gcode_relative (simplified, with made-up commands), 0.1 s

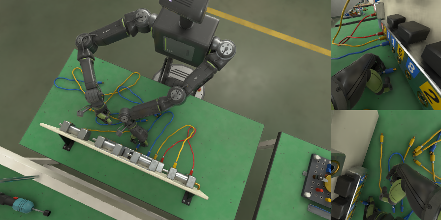R 577 -209 937, 35 73 -58, 0 -62 -78, 14, tips 17 27 107, 17 68 108, 6 44 74, -10 40 66, -21 39 60. L 614 -25 848, 50 1 -87, 2 -100 0, 14, tips 17 -26 107, 17 -67 108, 7 -44 74, -10 -40 66, -21 -39 59. Base. Camera 642 158 2110, -22 -9 -97, -39 92 0

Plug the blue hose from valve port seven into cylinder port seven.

T2 G91 G1 X-0.4 Y-0.5 Z-0.2 A0.0 B0.0 C0.0 S14.5
